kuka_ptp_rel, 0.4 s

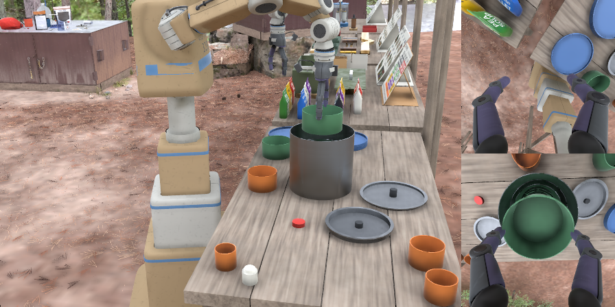R joints 119 32 -128 85 -70 26 70, 447 -328 261, 0 0 -100, 35 94 0, 114, tips 0 -65 147, 0 66 148. L joints 119 35 -122 106 -70 19 -92, 390 280 253, 0 0 -100, 35 -94 0, 99, tips 0 58 146, 0 -57 147. Torso joints 589. Base. Camera 111 -1860 722, 3 93 -36, 100 -5 -3

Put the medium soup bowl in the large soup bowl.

R: PTP_REL {A1 -12.04, A2 0.73, A3 2.01, A4 -2.13, A5 5.28, A6 -8.76, A7 -0.07}
R: GRIP(99.9)
L: PTP_REL {A1 0.18, A2 0.06, A3 0.06, A4 0.10, A5 -0.11, A6 0.13, A7 0.02}
L: GRIP(99.0)
SET_torso({t1 -1.1})
